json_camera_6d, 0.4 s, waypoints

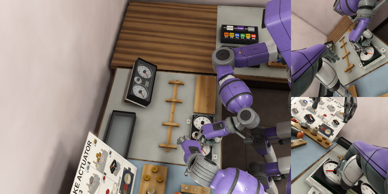R 235 200 1321, -29 65 70, -96 -17 -23, 0, tips 21 45 81, 17 49 125, 6 43 74, -10 40 66. L 148 221 1167, -22 46 86, -2 88 -48, 95, tips 15 8 124, 21 -102 126, 4 -102 125, -12 -103 122. Camera 1996, -6 -60 -80
{"right": {"position": [0.235, 0.200, 1.321], "rotation": [0.032, 0.740, -0.672, -0.957, -0.170, -0.233], "gripper": 0.000, "thumb": [0.021, 0.045, 0.081], "index": [0.017, 0.049, 0.125], "middle": [0.006, 0.043, 0.074], "ring": [-0.010, 0.040, 0.066]}, "left": {"position": [0.148, 0.221, 1.167], "rotation": [0.976, 0.120, 0.183, -0.018, 0.878, -0.478], "gripper": 0.095, "thumb": [0.015, 0.008, 0.124], "index": [0.021, -0.102, 0.126], "middle": [0.004, -0.102, 0.125], "ring": [-0.012, -0.103, 0.122]}}

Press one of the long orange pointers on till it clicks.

{"right": {"position": [0.235, 0.206, 1.330], "rotation": [0.042, 0.746, -0.665, -0.963, -0.148, -0.227], "gripper": 0.000, "thumb": [0.022, 0.045, 0.081], "index": [0.018, 0.048, 0.125], "middle": [0.006, 0.043, 0.074], "ring": [-0.010, 0.040, 0.066]}, "left": {"position": [0.147, 0.222, 1.167], "rotation": [0.976, 0.113, 0.184, -0.012, 0.879, -0.478], "gripper": 0.095, "thumb": [0.015, 0.008, 0.124], "index": [0.021, -0.102, 0.125], "middle": [0.004, -0.102, 0.125], "ring": [-0.012, -0.103, 0.122]}}
